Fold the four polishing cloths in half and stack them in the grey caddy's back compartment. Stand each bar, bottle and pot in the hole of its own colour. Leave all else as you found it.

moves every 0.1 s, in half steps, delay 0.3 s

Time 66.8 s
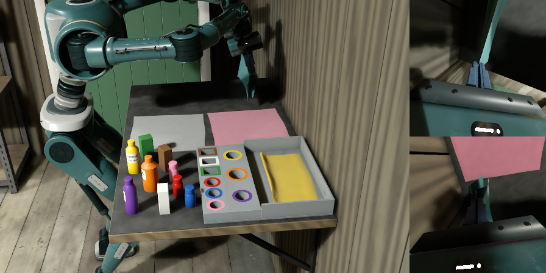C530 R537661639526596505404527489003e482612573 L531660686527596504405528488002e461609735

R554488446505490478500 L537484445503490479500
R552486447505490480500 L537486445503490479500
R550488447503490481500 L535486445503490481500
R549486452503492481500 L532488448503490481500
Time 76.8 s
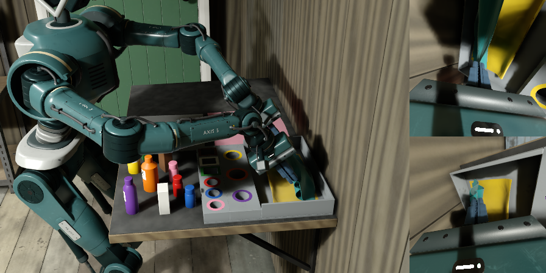C530 R551681501557582504418557495003e450627469 L548681549558581504419558495002e486620613

R481522499499500504500 L481522499500500506500
R481520499499500504500 L481522499502500506500
R483520498500500506500 L482520496501500504500
R483520498 L483518498499500504500
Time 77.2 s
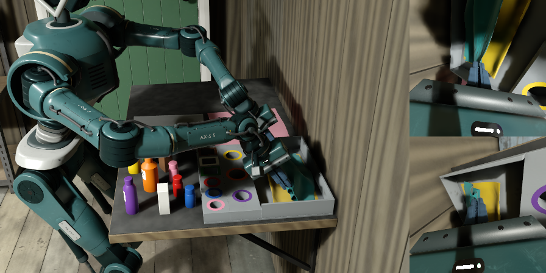C530 R546685501554584504416554495003e449628467 L544685548555584503417555495002e486622614

R485516500501500504500 L485516500499500504500
R487514499 L487514499499500504500
R492508500499500502500 L491510498
R496506499499500502500 L496506499501500502500
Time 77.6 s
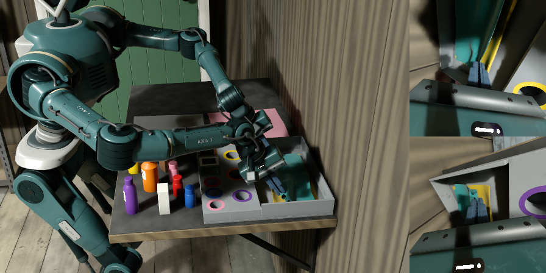C530 R543690500551586503414552495003e448630466 L540690548552586503415552495002e486624614

R498502501 L498502501
hold
hold
hold
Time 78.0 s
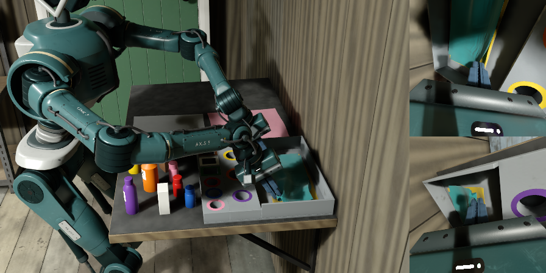C530 R541692500550587503414550494003e447630465 L538692548550587503414550495002e486625614

R502500499500500500513 L500500500500500500513
hold
hold
hold
hold
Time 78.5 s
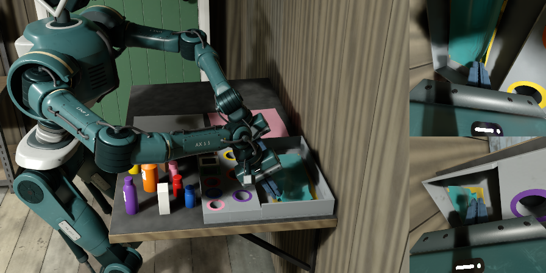C530 R541692500550587503413550495004e447630465 L538692548550587503413550495005e486625614

hold
R498500501501500502500
R498500501501500504500 L498500501499500504500
R496500501500500506500 L496502499500500508500
R494500502499500511500 L496502499499500511500
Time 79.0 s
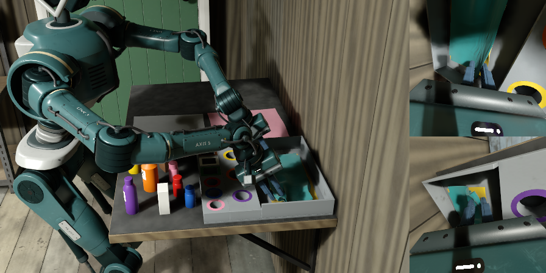C530 R541692500550587503413550495016e447631466 L538692548550587503413550495015e486625614

R492502500499500513500 L491502498499500513500
R493504498500500515500 L492502502498500515500
R493506498498500517500 L492506500498500517500
R492506500498500517500 L492508500498500517500
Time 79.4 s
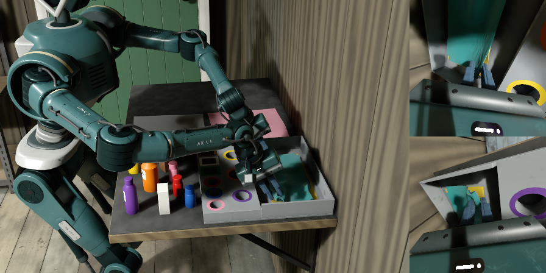C530 R540692500545589503411545494016e448630466 L537692548545589503411545495015e485625614

R492508500500500515500 L491510498500500516500
R492508500500500515500 L494508500500500515500
R494506500499500513500 L494506500499500511500
R496502501 L496502499500500506500
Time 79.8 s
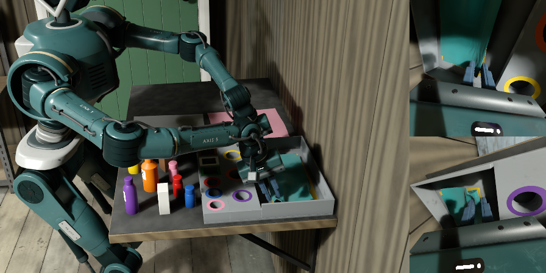C530 R538693500535594502406535494016e451629469 L535693548535594502406535494015e485626613

R496496501499500502500 L496496499
R498488499 L498488499
R498480499500500500500e498482494 L498480501
R496474499502500499503 L496474501499500498503
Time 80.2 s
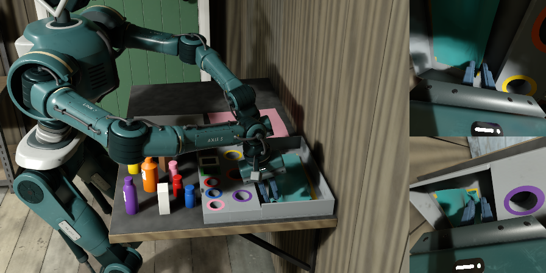C530 R537694500527596502404527494016e453630472 L534694548527596501404527494015e485627612

R494468500 L496466501
R494460500499500498506 L496460499500500500504
R496452499 L496452499
R496446501500500500505 L494446502500500500505
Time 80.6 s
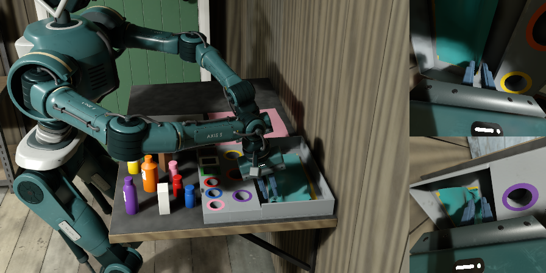C530 R536691500527596502404527494017e452627471 L533691548527596501404527494018e485626613

R493444506 L495442505
R492444510501502502504 L494444510501502502505
R493448522499504504500 L498448523501504504500
R492456541500504508504 L500458539500506508503
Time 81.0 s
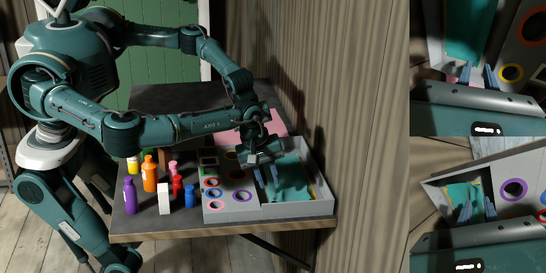C530 R535681500528596502404528494028e451623469 L532681548528596501404528494027e486620615

R491466560501506510500 L503468559501506510500
R489474569501508512503e531476539 L504472569501508512504
R488478573500508515500 L505476573502510514500
R489476575500510515504 L506478577502510514503
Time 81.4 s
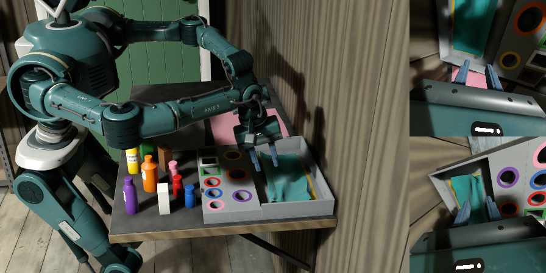C530 R534670505525597501403525496036e453618470 L532670552525597501403525496035e487615620

R490476579502510514500 L506476577500508515500
R488476580502510514503 L504478580500508515504
R489478577501508512500 L504478578502510514500
R489478575501508512503 L503478576501510512500
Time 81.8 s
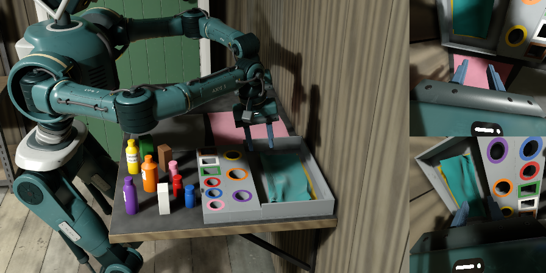C530 R531665520516599500401516503043e459614479 L533665568516599500401516503042e488613633

R491480567501508512500 L503480567501508512500
R491482560501508510500 L503482559501506510503
R495488543500506506500 L502488541500506508500
R496492526499502504500 L502492524
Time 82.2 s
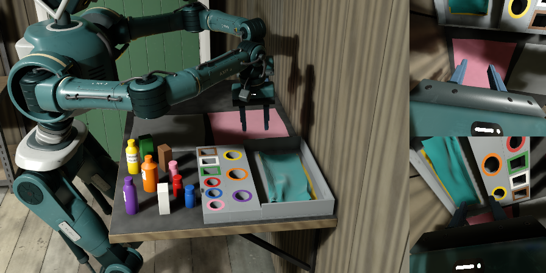C530 R529660537506600500401506509049e465612492 L533660584506600499401506510046e487612645

R499496511e503492510 L501496512
Re501490502
hold
L499502498501500502500
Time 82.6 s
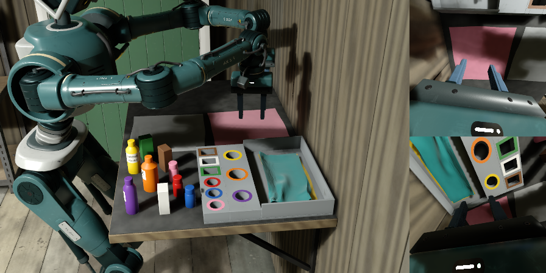C530 R527657546501600500401501514049e468610500 L534657594501600499401501514049e486611651

hold
L500500500
B500500501
B500501511
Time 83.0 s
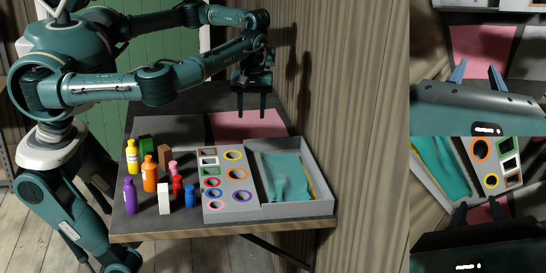C530 R527657547500600500401500513049e468609500 L534657594500600499401500514049e486611651

B500503528
B499505545
B499506557
B499506559
